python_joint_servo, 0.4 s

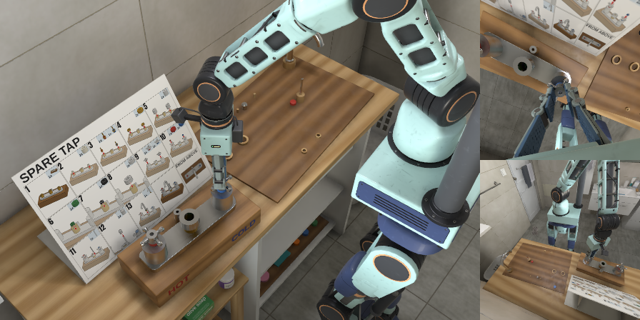R joints -68 30 -33 115 25 42 -15, 358 289 174, 0 0 -100, 57 -82 0, 22. Torso joints 445. Base. Camera -144 858 1126, 40 -51 -76, -79 -61 -1
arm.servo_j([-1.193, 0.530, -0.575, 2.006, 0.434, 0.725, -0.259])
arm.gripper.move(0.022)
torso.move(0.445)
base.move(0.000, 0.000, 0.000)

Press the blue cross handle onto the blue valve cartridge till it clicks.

arm.servo_j([-1.193, 0.531, -0.577, 1.997, 0.430, 0.735, -0.256])
arm.gripper.move(0.035)
torso.move(0.446)
